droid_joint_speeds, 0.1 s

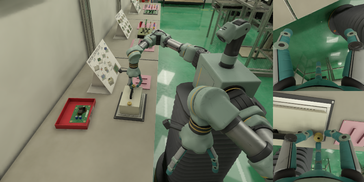R joints 100 56 -103 113 -118 101 -31, 450 -292 110, 0 0 -100, -56 -83 0, 38, tips 0 -27 147, 23 14 147, -23 13 147. L joints 148 77 -112 122 -119 146 -101, 299 396 311, 0 0 -100, 0 -100 0, 142, tips 0 82 147, 71 -41 147, -71 -41 147. Torso joints 361. Base. Camera 492 703 823, -5 -79 -61, -100 5 1

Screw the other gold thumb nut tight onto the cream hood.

[0.16, -0.03, -0.23, 0.00, 0.11, -0.14, -1.97, 0.73, 0.000, 0.000, 0.000, 0.000, 0.000, 0.000, 0.000, 0.000, 0.000, 0.00, 0.00, 0.00, 0.00, 0.00, 0.00, 0.00, 0.00, 0.000, 0.000, 0.000, 0.000, 0.000, 0.000, 0.000, 0.000, 0.000, 0.000, 0.000, 0.000, 0.00]
